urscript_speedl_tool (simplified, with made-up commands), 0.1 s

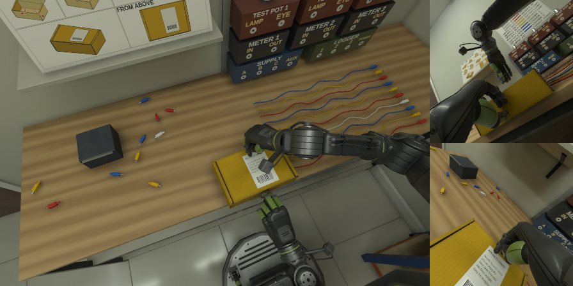R 105 633 269, -8 100 -6, -63 0 78, 0, tips 14 62 114, 22 43 122, 3 50 124, -12 51 121, -28 53 109. L 153 700 134, -32 57 75, 22 82 -53, 12, tips 15 -33 125, 24 -61 126, 6 -60 126, -10 -40 66, -21 -39 59. Base. Camera 1539, -1 90 43, 100 1 0

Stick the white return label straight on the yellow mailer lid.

right: speedl(in_tool([0.000, 0.000, 0.000, 0.00, 0.00, 0.00]), a=5)
right: rq_move(254)
right: set_thumb([-0.003, -0.084, 0.025])
right: set_index([0.013, 0.036, 0.005])
right: set_middle([-0.009, 0.021, 0.004])
right: set_ring([0.000, 0.000, 0.000])
right: set_little([0.000, 0.000, 0.000])
left: speedl(in_tool([-0.003, -0.039, 0.057, 0.00, 0.00, 0.00]), a=5)
left: rq_move(223)
left: set_thumb([0.000, 0.000, 0.000])
left: set_index([0.000, 0.000, 0.000])
left: set_middle([0.000, 0.000, 0.000])
left: set_ring([0.000, 0.000, 0.000])
left: set_little([0.000, 0.000, 0.000])
set_base([0.000, 0.000, 0.00])
